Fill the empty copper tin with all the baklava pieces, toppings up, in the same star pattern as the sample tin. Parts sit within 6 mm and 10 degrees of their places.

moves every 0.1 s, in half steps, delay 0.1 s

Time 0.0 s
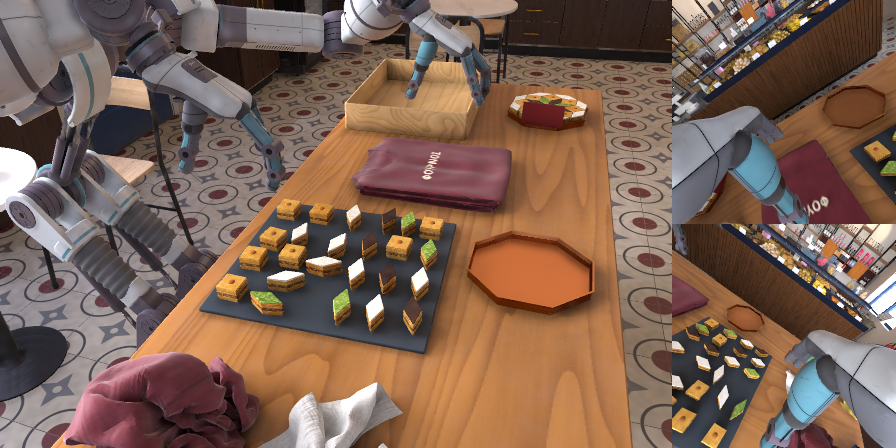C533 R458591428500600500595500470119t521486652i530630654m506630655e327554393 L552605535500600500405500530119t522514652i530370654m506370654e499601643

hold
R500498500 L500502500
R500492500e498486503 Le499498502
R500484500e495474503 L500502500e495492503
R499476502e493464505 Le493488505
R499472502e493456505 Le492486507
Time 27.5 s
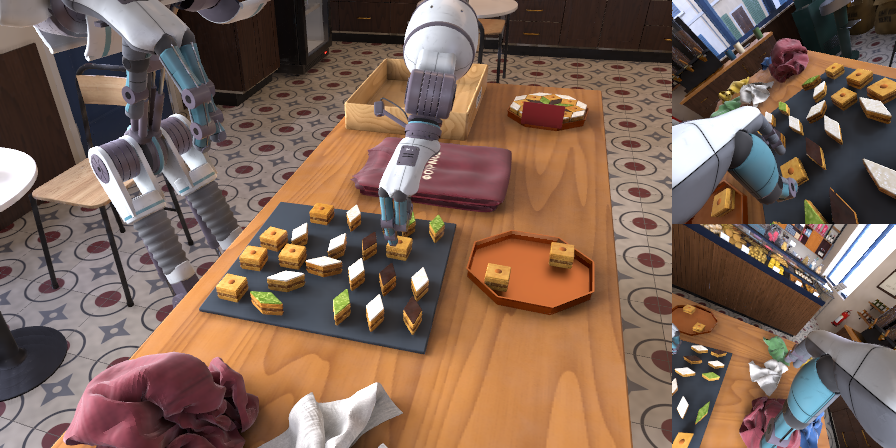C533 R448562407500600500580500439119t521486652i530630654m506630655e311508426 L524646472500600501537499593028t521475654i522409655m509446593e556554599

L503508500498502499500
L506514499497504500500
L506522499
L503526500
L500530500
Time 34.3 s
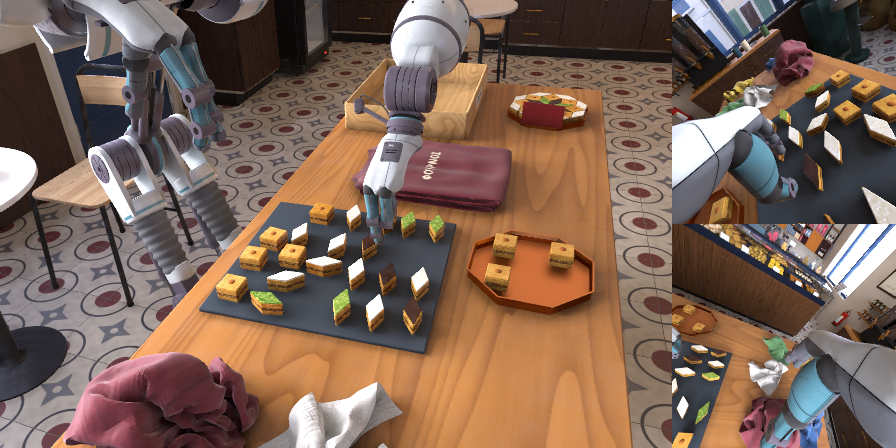C533 R448562407500600500580500439119t521486652i530630654m506630655e311507426 L514643470501600500530500595028t521476654i522408655m509446593e555549594

L390496494e494518459
L388498495499498502500e492528455
L388498495500496500500e490534451
L388500495e487538446
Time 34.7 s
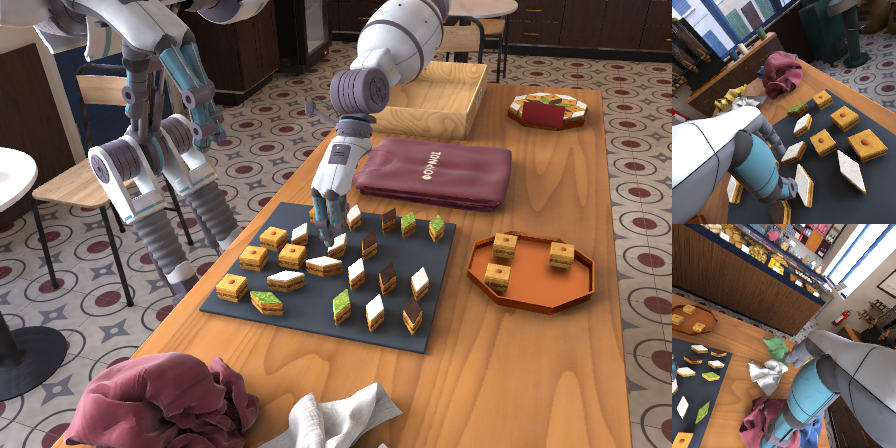C533 R448562407500600500580500439119t521486652i530630654m506630655e311508426 L491643469500600500529500596028t521476654i522408655m509446593e554553586

L387504494499498502500e483542441
L393506493499498502500e482544439
L398508496499498502500e478546438
L416508497e478540447
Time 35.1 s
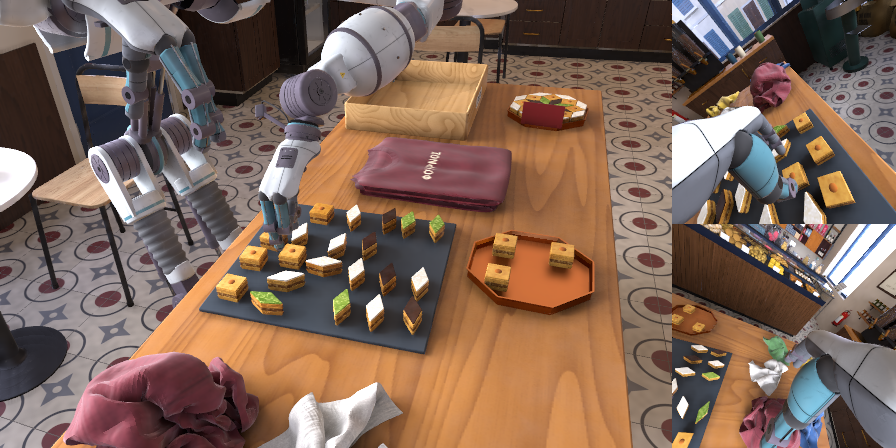C533 R448562407500600500580500439119t521486652i530630654m506630655e311507426 L469644468500600501528499596028t521476654i522408655m509446593e551561574

L437508498e481532459
L460508499500498500500e488522473
L478504498
L490502500
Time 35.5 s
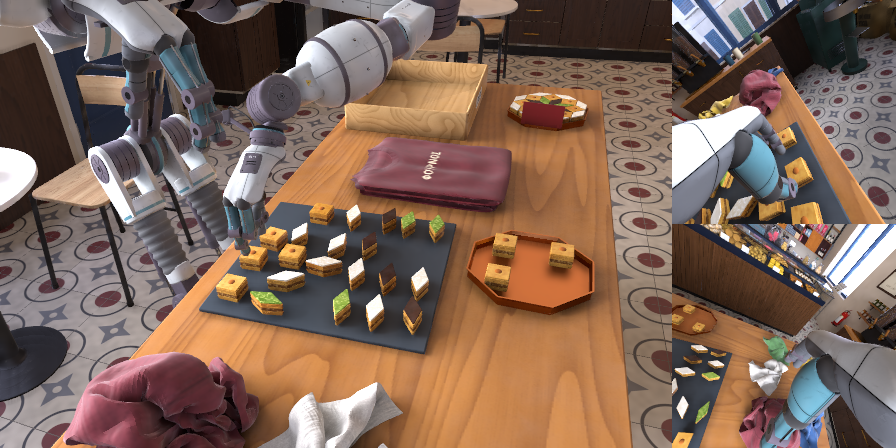C533 R448562407500600500580500439119t521486652i530630654m506630655e311507426 L455646467500600501527499596028t521476654i522408655m509446593e547567565

hold
hold
hold
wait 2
L505508504499502502500
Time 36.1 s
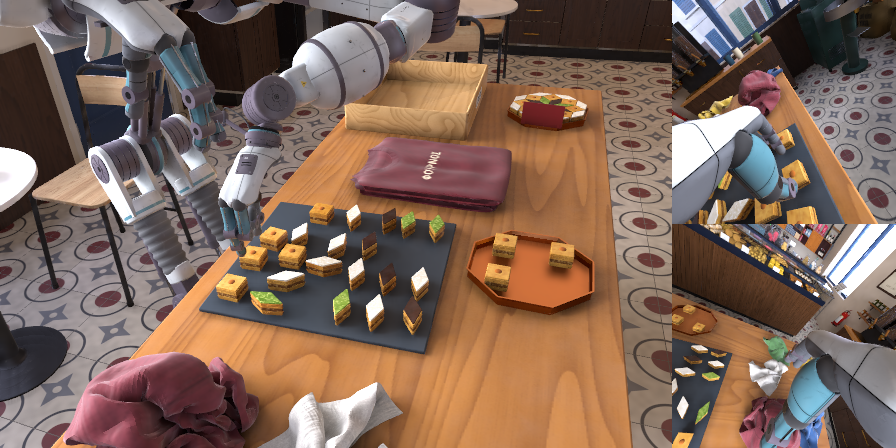C533 R448562407500600500580500439119t521486652i530630654m506630655e311508426 L454646467500600501526499596028t521476654i522408655m509446593e547568564

L507516508
L507526508
L503530502498502499500
L500532500
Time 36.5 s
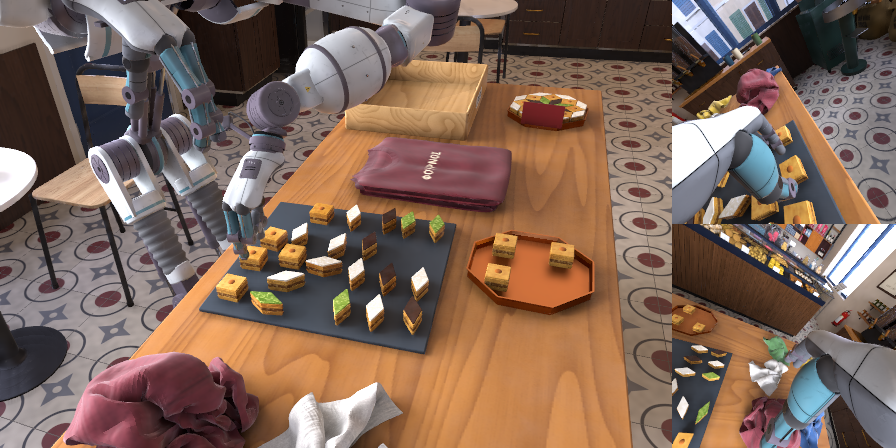C533 R448562407500600500580500439119t521486652i530630654m506630655e311508426 L455650468499600500527500596028t521476654i522408655m509446593e547570566

L498532499500500500500t500497500i500502500
L498524499t500494500i500505500e497510498
L500514500t500494500e497502498
Lt500495500i500505500
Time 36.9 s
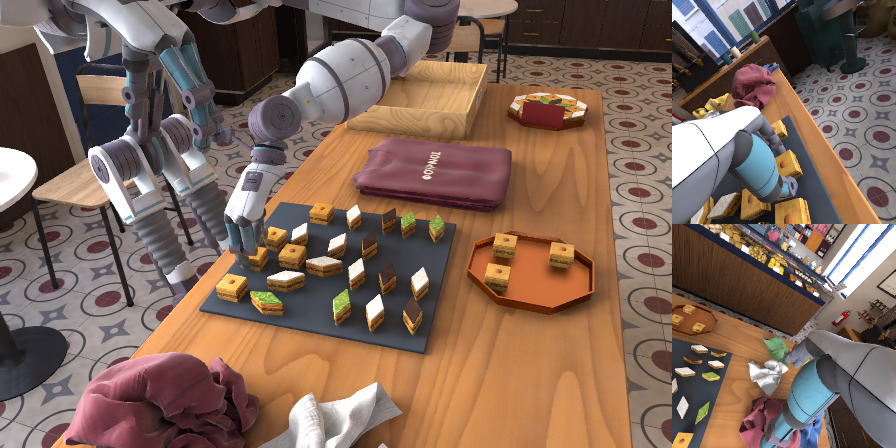C533 R448562407500600500580500439119t521486652i530630654m506630655e311508426 L455655468500600500528500596023t521472654i522411655m509446593e547575566

Lt500499500i500501500
Lt500496499i500505499m500500499
L500498500t501494499i501506499m500501496
L500486500
L500470500t501494499i501507499m500500496
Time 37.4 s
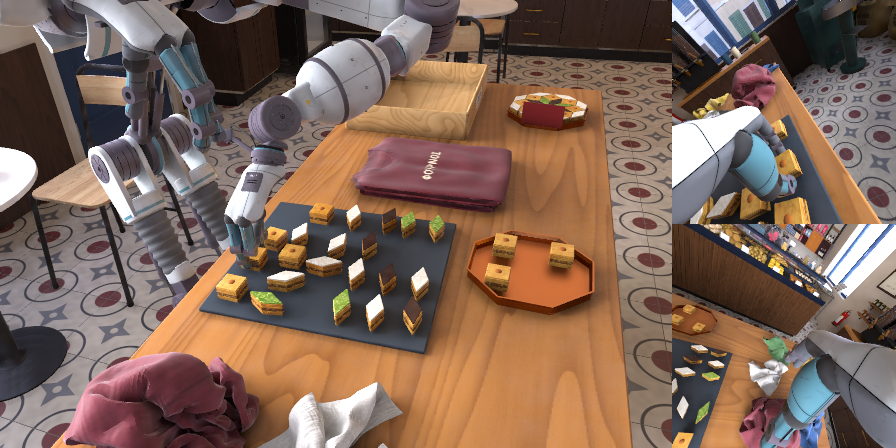C533 R448562407500600500580500439119t521486652i530630654m506630655e311507426 L455656468500600500528500596020t521470653i522413655m509446592e547574566

L501454498m500500496
L504446498m500500496
L525458494500492500500
L550476489500484500500m500500496e511480522
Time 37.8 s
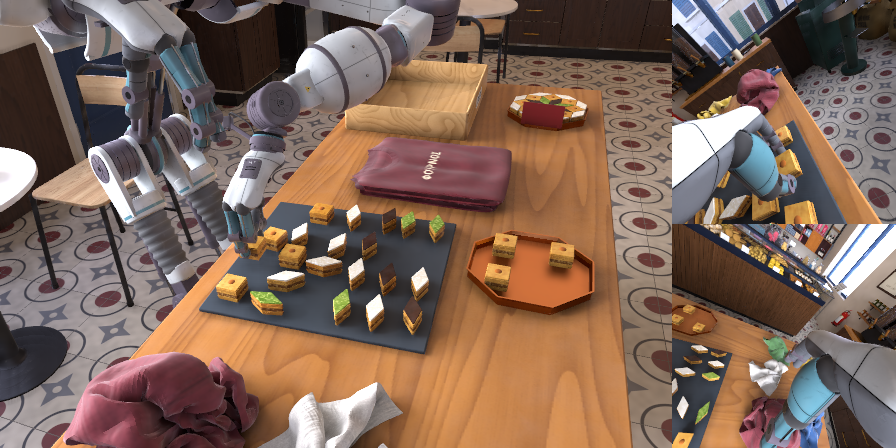C533 R448562407500600500580500439119t521486652i530630654m506630655e311507426 L455648468500600499528501596020t522470654i522413655m509446586e548569566

L578490483500474500500e513486531
L596490479500468500500e513490538
L607492478500466500500t500494499m500499498e513494541
L613492478500466500500e512494540
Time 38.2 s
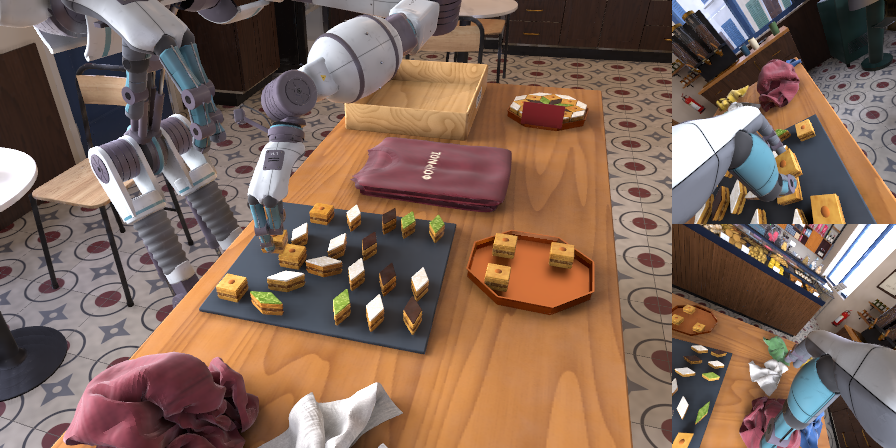C533 R448562407500600500580500439119t521486652i530630654m506630655e311508426 L469644465500600500512501599020t522470654i522413655m509446583e550566572

L614498476500466500500e509496533
L615496474500466500500e506496528
L614500476501464498500e505498522
L614498476500464497500e503500518
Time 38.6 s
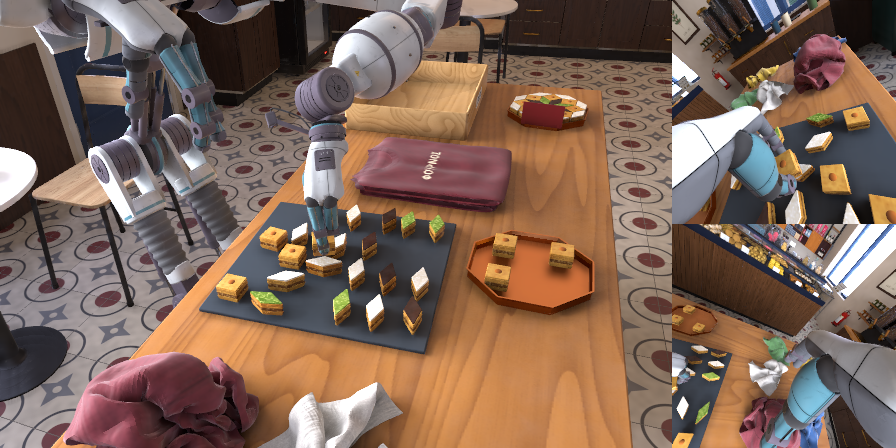C533 R448562407501600500580500439119t521486652i530630654m506630655e311508426 L492643460499600500488500599020t521470654i522413655m509445581e552565580

L612500475500466497500e501500511
L612500475498466499500e501500506
L614502476500466500500e500500503
L614502476500466500500e500502497
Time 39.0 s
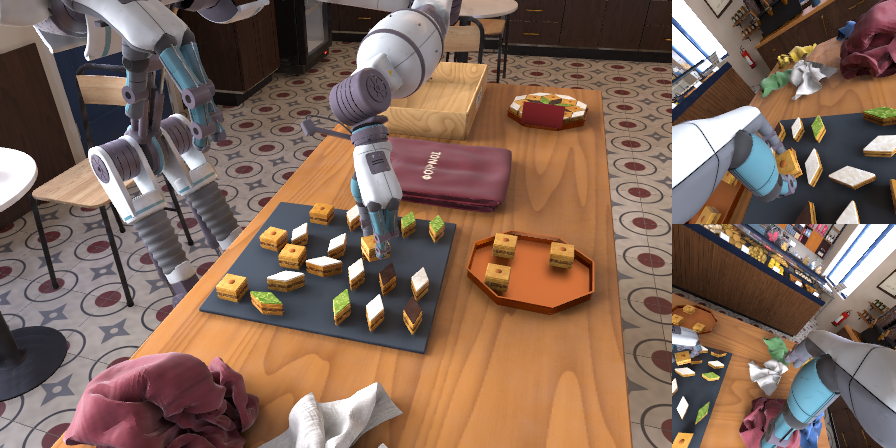C533 R448562407500600500580500439119t521486652i530630654m506630655e311507426 L515642455500600500464500593020t521470654i522413655m509445581e553565582

L612498475500466497500e499500492
L611502476500464497500e497502485
L612502475500464497500e495502481
L614500473500466497500e493502477
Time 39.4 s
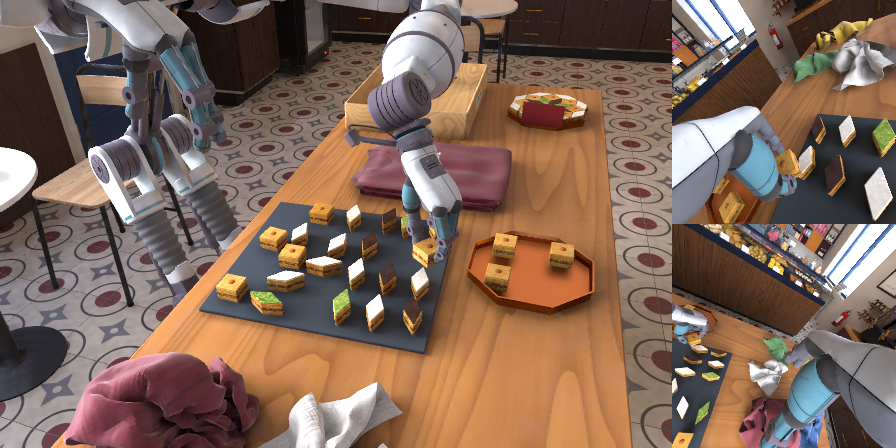C533 R448562407500600500580500439119t521486652i530630654m506630655e311508426 L538643450499600500442500582020t521470654i522413655m509445581e553565581

L612504475500466497500e493504471
L612504475498466499500e492506465
L611506476500466500500e488508460
L610508475501466498500e486508453
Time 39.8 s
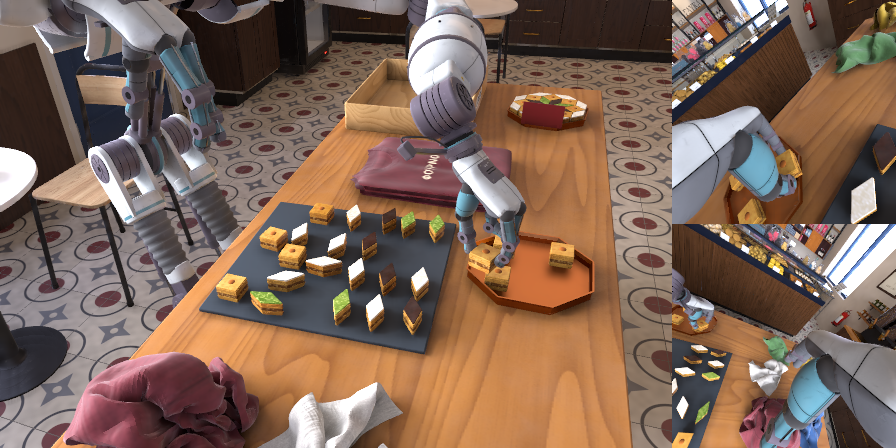C533 R448562407500600500580500439119t521486652i530630654m506630655e311507426 L562643445500600500424500565020t521470654i522413655m509445581e551566576

L604510476500464497500e483508448
L593514477500466497500e481510447
L573508482500472497500e481508454
L550508489500480497500e485508465
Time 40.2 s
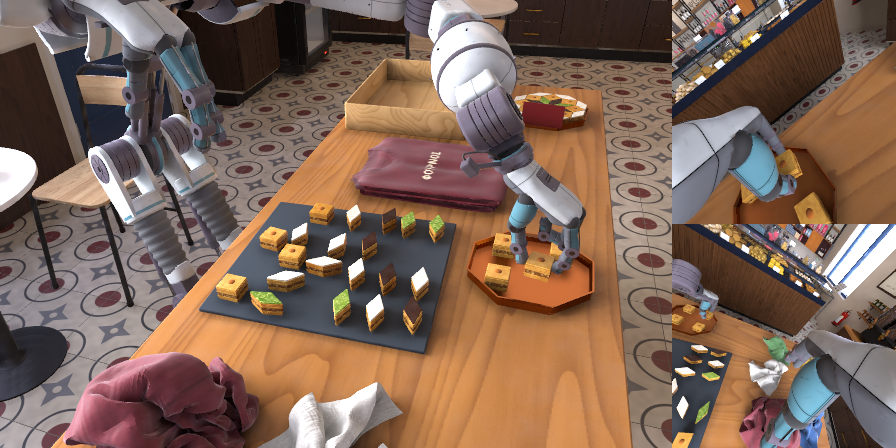C533 R448562407500600500580500439119t521486652i530630654m506630655e311508426 L583644441499600500411499545020t521470654i522413655m509445581e548567566

L528506494500488497500
L514504496500494497500
hold
hold
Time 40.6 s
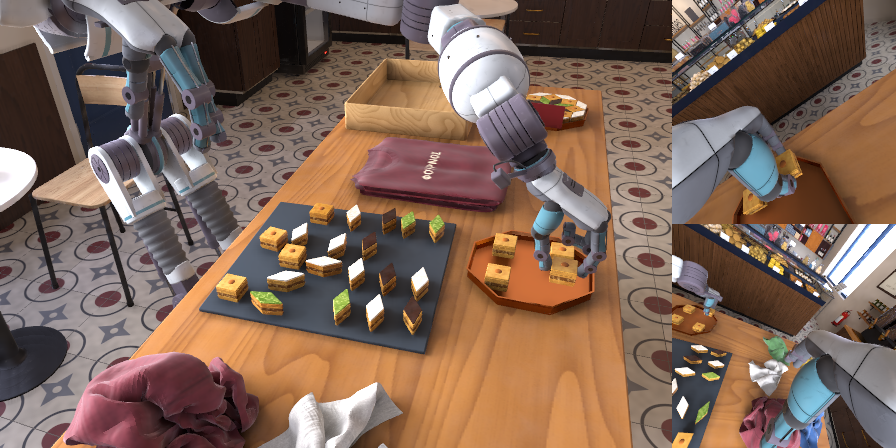C533 R448562407500600500580500439119t521486652i530630654m506630655e311507426 L591645439500600500406500535020t521470654i522413655m509445581e546569560

hold
hold
hold
L498504503
L492510507500498500500
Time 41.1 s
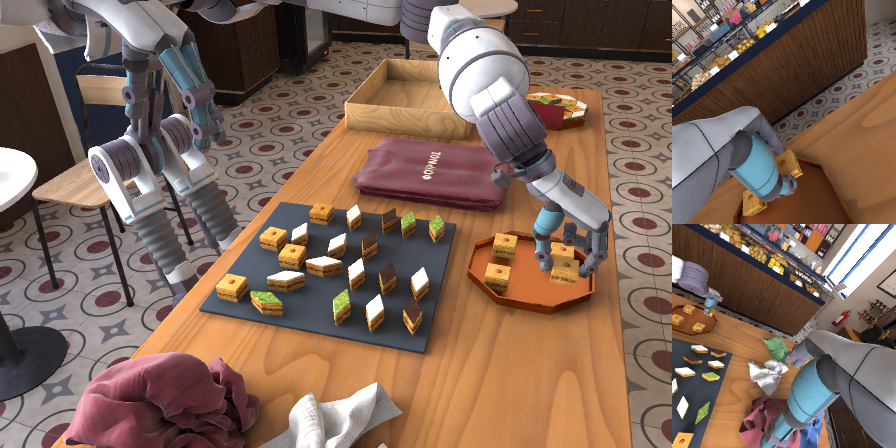C533 R448562407500600500580500439119t521486652i530630654m506630655e311508426 L591645439500600500406501535020t521470654i522413655m509445581e546568560

L493520505
L498526503
L500530500
L500530500t500495499i500505499
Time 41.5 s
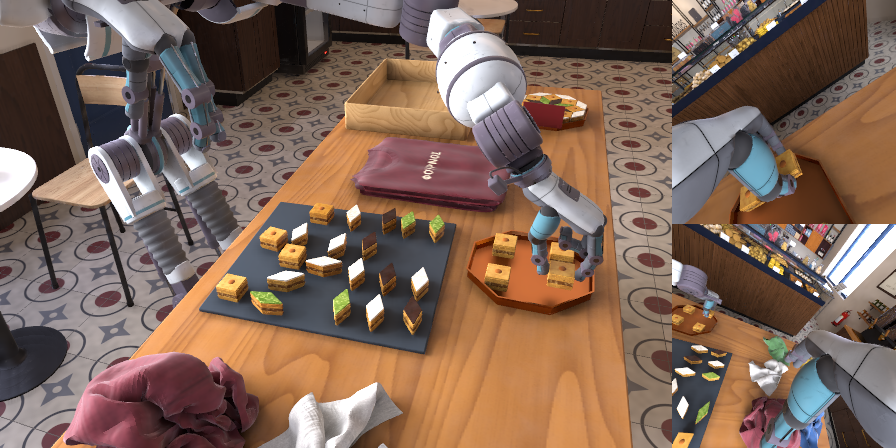C533 R448562407500600500580500439119t521486652i530630654m506630655e311508426 L590649440501600500406501534020t521470654i522413655m509445581e545570561

L500524500t500498500i500502500
L500518500t500501500i500499500
L498510499
Lt500501500i500499500
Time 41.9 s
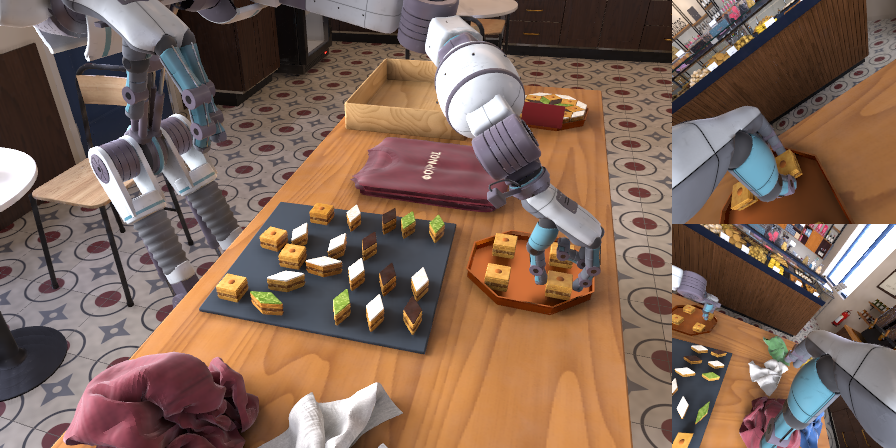C533 R448562407500600500580500439119t521486652i530630654m506630655e311508426 L590653440500600500406500534021t521471654i522413655m509445581e544573560

Lt500501500i500499500
Lt500503500i500497500
Lt500504500i499496500
Li500498500m500500503
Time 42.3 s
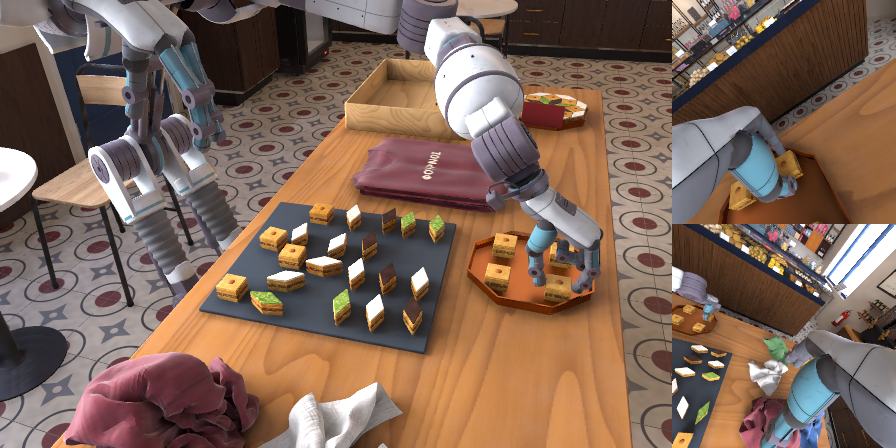C533 R448562407500600500580500439119t521486652i530630654m506630655e311508426 L590654440501600500406501534024t521472654i522411655m509445581e544574560

L500498500m500500507
L500494500m500501509
L500484500m499500507e504484501
L500468500m499500505
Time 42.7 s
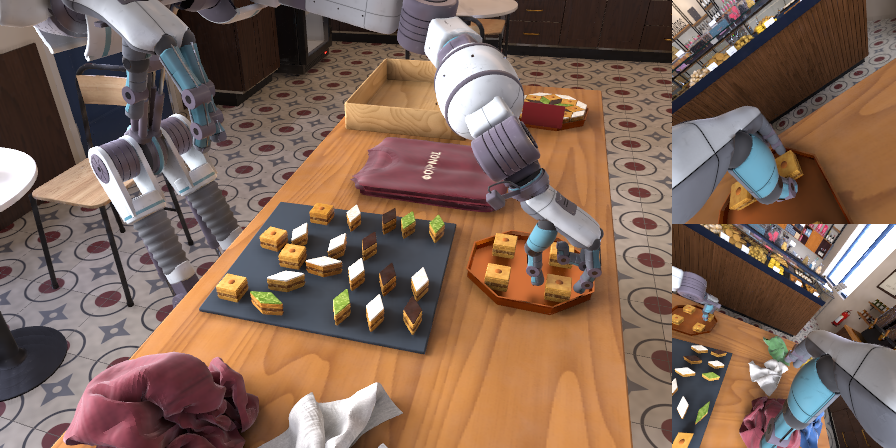C533 R448562407500600500580500439119t521486652i530630654m506630655e311508426 L590654440501600500406501534028t521475654i522408655m509446587e544574560

L492460501500502500500t500495500i500504500
L469468503499506502500t500496499
L442482505502510501500t501492499i501507499m500500497
L421486506502514501500t500498500i500502500m500500501e511488524
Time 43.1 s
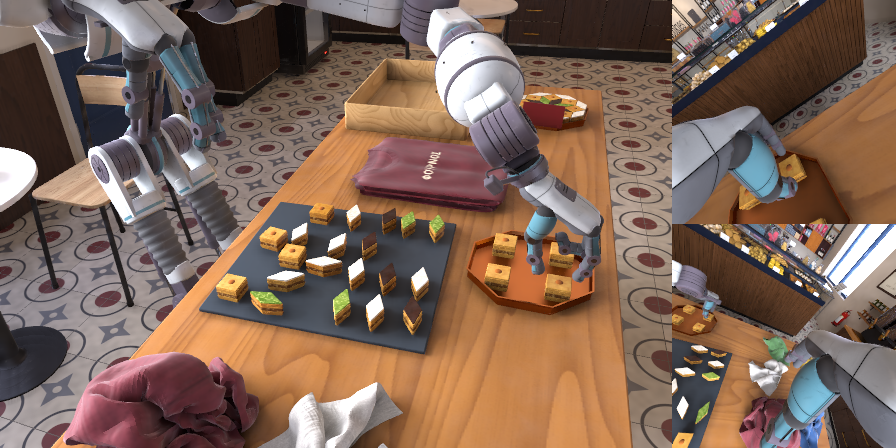C533 R448562407500600500580500439119t521486652i530630654m506630655e311508426 L588648440500600499407501536024t521473654i522411655m508446592e546570562

L407484505500518500500t500497500i500503500m500500501e511484524
L398486508500518500500t500502500i500499500e510488526
L393488509500518500500e508494519
L390494509500518503500i500499500e506496512
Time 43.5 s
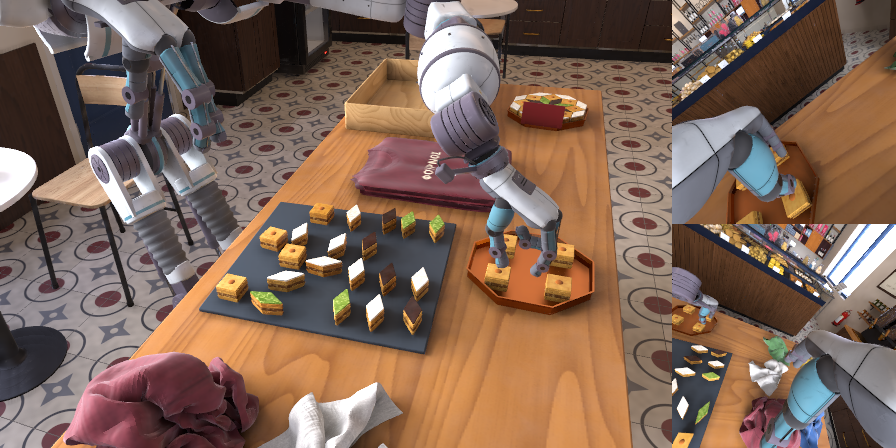C533 R448562407500600500580500439119t521486652i530630654m506630655e311508426 L572645441501600500411501545019t522469653i523414655m508446592e548567567

L391496508500518503500e504498508
L393494506502518501500e500498503
L391496508502518501500e498502496
L390496507500518503500e498502493
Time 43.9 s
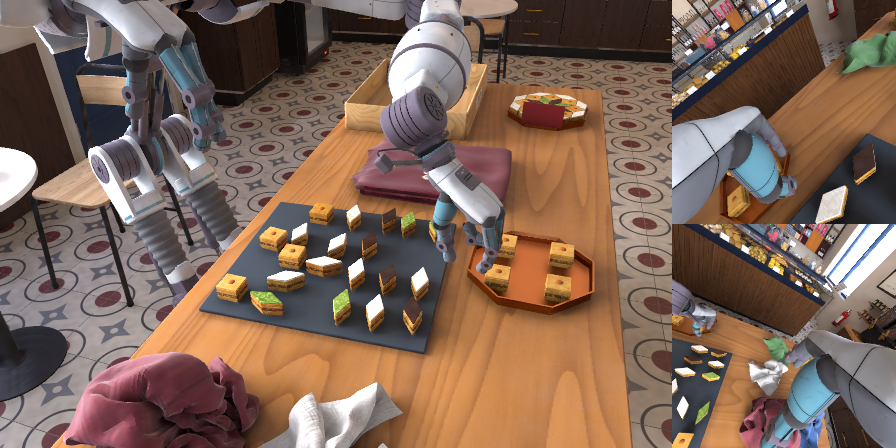C533 R448562407500600500580500439119t521486652i530630654m506630655e311508426 L547644443501600500418501557021t522471653i523413655m508446592e549567569

L391500508500518503500e496504489
L391498508502518501500e494502485
L391496508502518501500e492502481
L391498508502518501500e492504478
